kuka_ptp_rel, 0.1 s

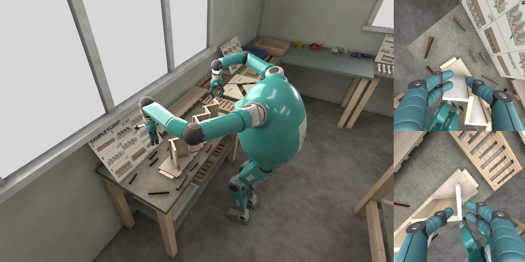R joints 89 59 -61 117 94 -98 -152, 399 -147 223, -2 -4 -100, -64 -77 5, 22, tips 0 -20 145, 12 19 147, -12 19 146. L joints 77 91 -59 88 -81 92 -20, 466 474 252, -1 1 -100, 80 -60 -1, 22, tips 0 20 145, 12 -19 146, -12 -19 146. Torso joints 463. Base. Camera -186 1092 1064, 39 -65 -65, -86 -51 -1

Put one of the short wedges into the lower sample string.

R: PTP_REL {A1 -0.06, A2 0.09, A3 0.02, A4 0.03, A5 -0.01, A6 0.04, A7 -0.08}
R: GRIP(22.0)
L: PTP_REL {A1 0.04, A2 -0.04, A3 0.00, A4 0.03, A5 -0.03, A6 0.04, A7 0.07}
L: GRIP(22.5)
SET_base({forward -1.3, left 4.6, turn_left 0.00})
